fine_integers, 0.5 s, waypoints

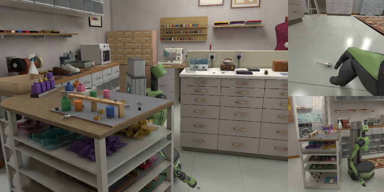R 279 -300 53, 33 39 -86, 75 -67 -2, 15, tips 15 26 125, 16 68 125, 6 43 74, -10 40 66. Base. Camera -568 -1944 1260, 26 94 -24, 96 -27 -2
27889,-30017,5274,-25768,-11453,-7030,1478,1516,2574,12485,1567,6757,12507,618,4348,7408,-991,4043,6643,0,0,0

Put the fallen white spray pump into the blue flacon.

29990,-30748,4913,-25971,-11194,-7078,1463,1524,2575,12489,1553,6788,12511,607,4352,7349,-990,4043,6589,19,0,-9
